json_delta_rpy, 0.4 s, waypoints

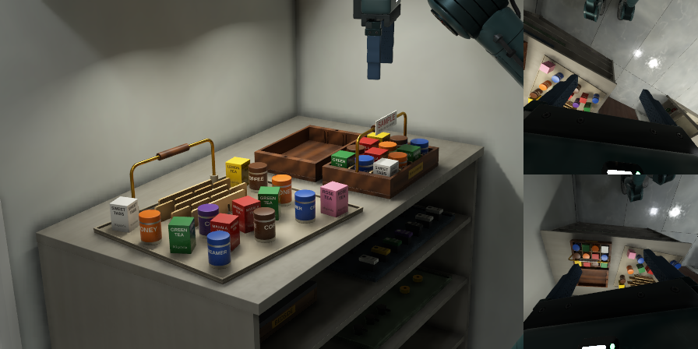R 359 -379 491, 0 0 -100, 0 100 0, 110. L 409 70 436, 0 0 -100, 0 100 0, 110. Base. Camera 152 1509 776, 29 -89 -35, -95 -30 -3

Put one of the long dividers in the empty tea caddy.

{"right": {"position": {"x": 1.7, "y": 0.1, "z": 0.0}, "rotation": {"roll": 0.0, "pitch": 0.1, "yaw": 0.0}}, "left": {"position": {"x": 1.6, "y": 0.2, "z": -0.4}, "rotation": {"roll": 0.0, "pitch": 0.2, "yaw": 0.0}}, "base": {"forward": 105.0, "left": -40.6, "turn_left": 10.1}}
